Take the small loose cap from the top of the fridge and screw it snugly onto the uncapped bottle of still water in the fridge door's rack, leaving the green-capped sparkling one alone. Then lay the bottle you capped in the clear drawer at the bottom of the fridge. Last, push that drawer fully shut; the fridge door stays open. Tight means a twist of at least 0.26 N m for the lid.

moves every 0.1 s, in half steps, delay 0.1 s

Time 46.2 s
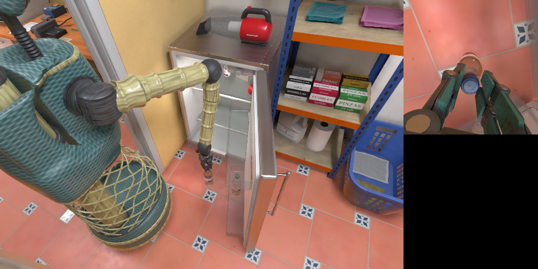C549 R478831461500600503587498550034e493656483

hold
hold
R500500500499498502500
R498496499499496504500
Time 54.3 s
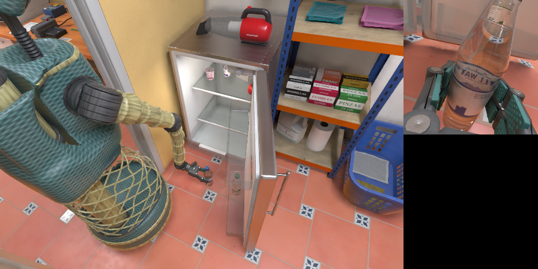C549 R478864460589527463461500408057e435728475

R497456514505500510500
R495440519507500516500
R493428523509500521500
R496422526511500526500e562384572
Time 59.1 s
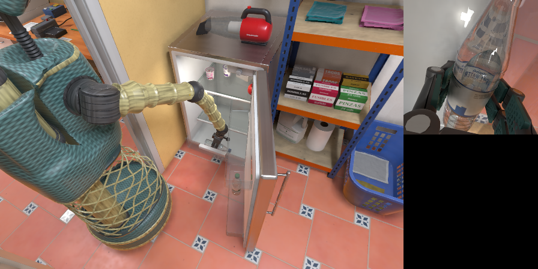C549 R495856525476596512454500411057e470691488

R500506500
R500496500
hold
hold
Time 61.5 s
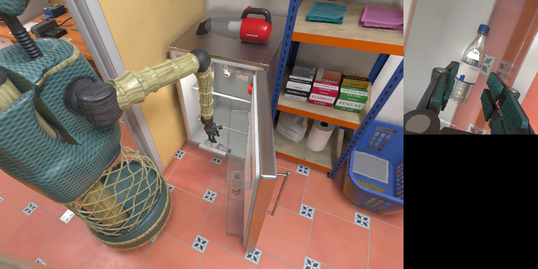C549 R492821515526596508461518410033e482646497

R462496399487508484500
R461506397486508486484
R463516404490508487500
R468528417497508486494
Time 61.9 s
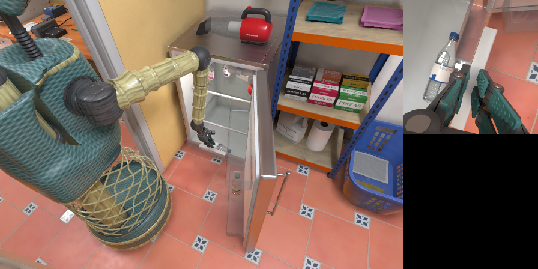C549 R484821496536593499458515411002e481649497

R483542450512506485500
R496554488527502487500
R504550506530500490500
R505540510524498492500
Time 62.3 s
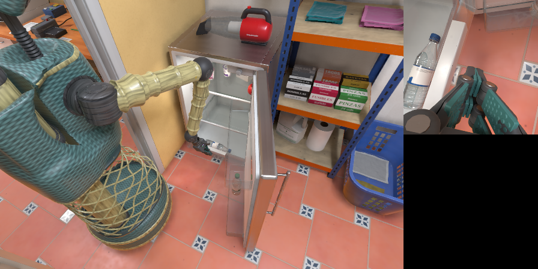C549 R482831487545589508457529415000e486665488

R505526510517498494500
R503516510512498496500
R502508505
hold
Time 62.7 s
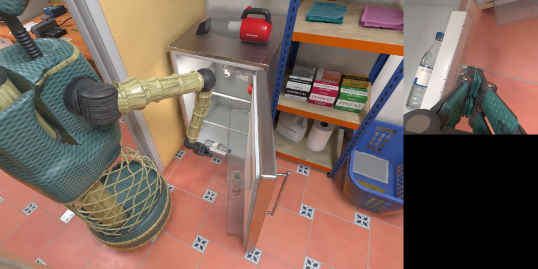C549 R482836489548586519459541418000e487671484

R500500500
hold
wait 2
R502500505
R505500509
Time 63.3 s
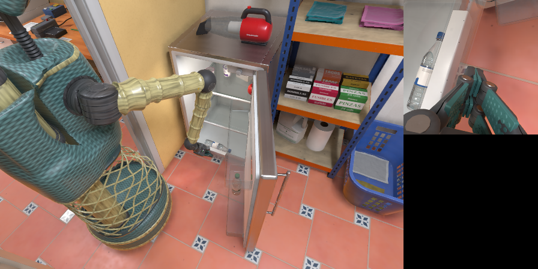C549 R483836489548586519459541418000e487671484

R506498513
R507498516
R511500521
R514500529
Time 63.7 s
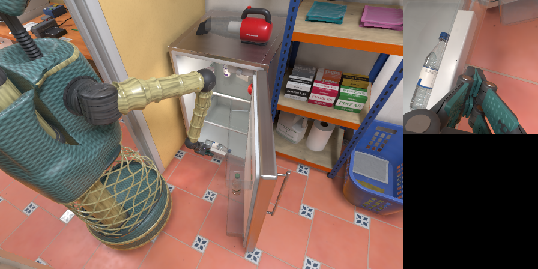C549 R484836492548586519459541418000e486670485

R516498536
R522498547
R526498555
R528498560
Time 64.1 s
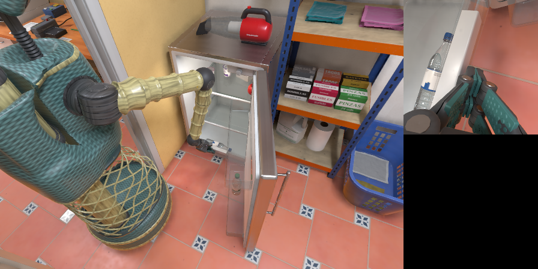C549 R488837500548586518459540418000e484669487

R528496560
R528496560
R528496560
R528496560
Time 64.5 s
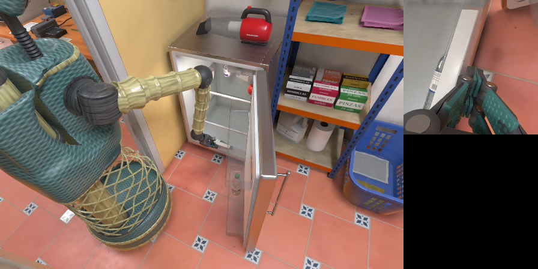C549 R494837512548586518459540418000e482668491

R527498558
R527498558
R527496558
R525496553
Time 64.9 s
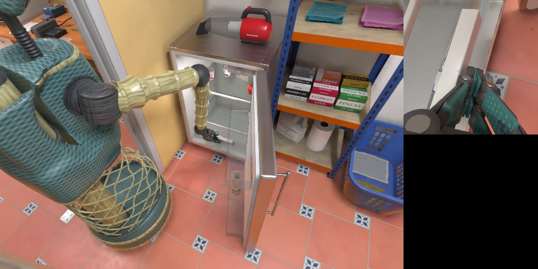C549 R500837523548586518459540418000e478669494

R520496547
R517496539
R513496533
R511498526
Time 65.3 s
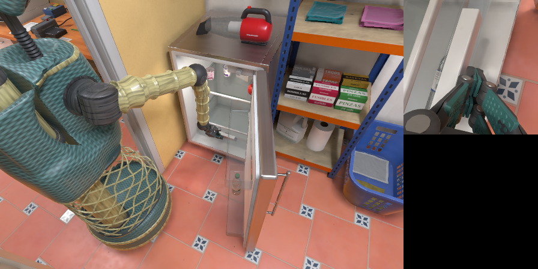C549 R504837532548586518459540418000e475669496

R509498521
R507498516
hold
R500498504
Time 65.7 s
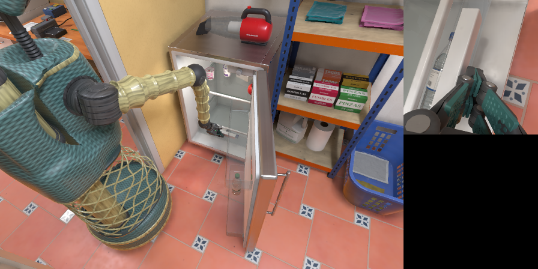C549 R506836535548586518459540418000e474670496

hold
R501498503
hold
hold
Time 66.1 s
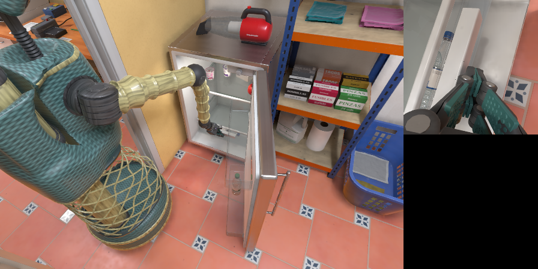C549 R506836535548586519459541418000e474670496

hold
R501498503e493498506
R502498505
R503498508
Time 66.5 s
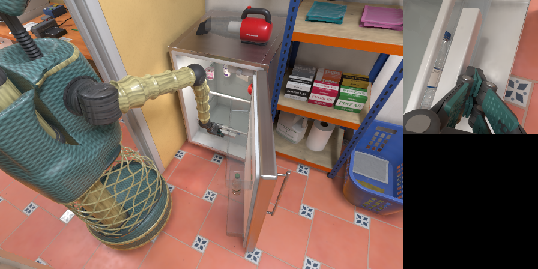C549 R506836536548586519459541418000e473670497

R503500508
R503500508
R504500506
R504500506
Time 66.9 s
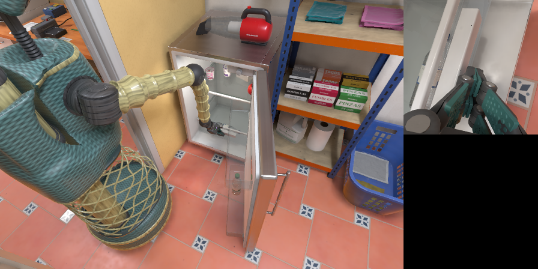C549 R507836538548586519459541418000e472670498

R505500509
R505500510
R508500514
R500500500500500500500
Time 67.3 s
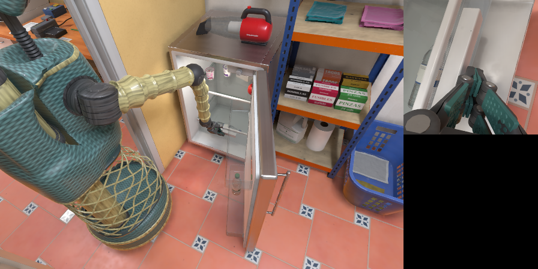C549 R507836538548586518459540418000e472670498

hold
hold
hold
hold
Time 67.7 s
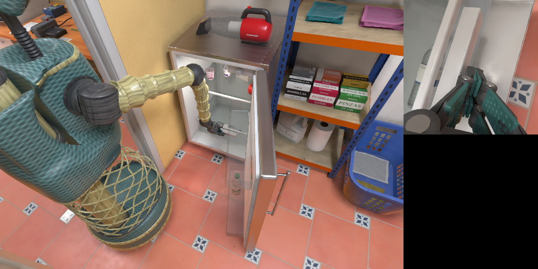C549 R507836538547586518459540418000e472670498

hold
R497496492503502499510
R492492482503502499512
R483484466
R474476451500500500519
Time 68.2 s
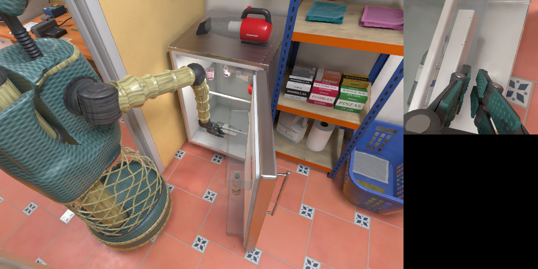C549 R505834534548586519459541419012e475668497

R466468433
R462458423500500500529
R459454419
R460454420500500500523
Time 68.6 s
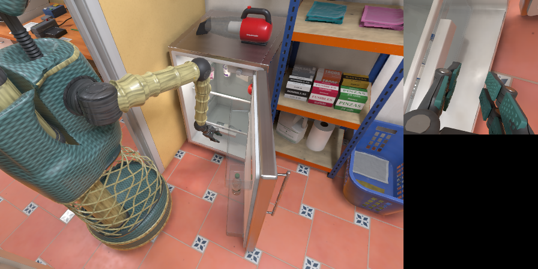C549 R497826518548586519459541419053e483658493

R465460430
R471468443497500501506
R481478460
R490488477
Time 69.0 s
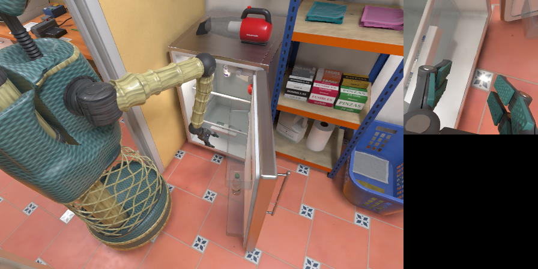C549 R490818506548586519459541418070e488651490

R495496490
hold
hold
hold
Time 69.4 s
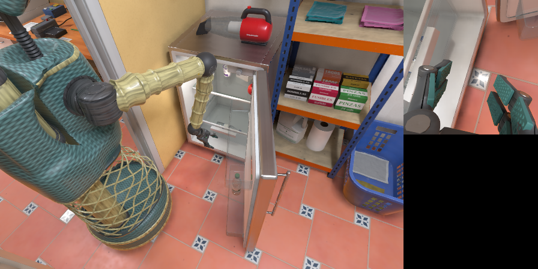C549 R490818505548586519459541418070e489651490

hold
hold
hold
hold
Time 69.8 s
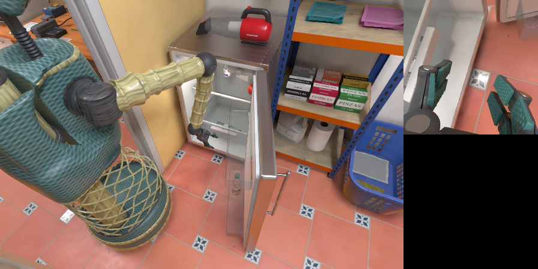C549 R490818505548586519459540418070e489651490

hold
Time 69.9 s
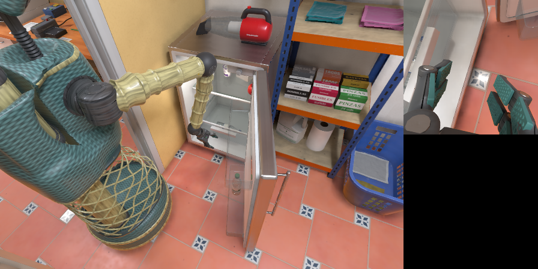C549 R490818505548586519459540418070e489651490

R500498500
done
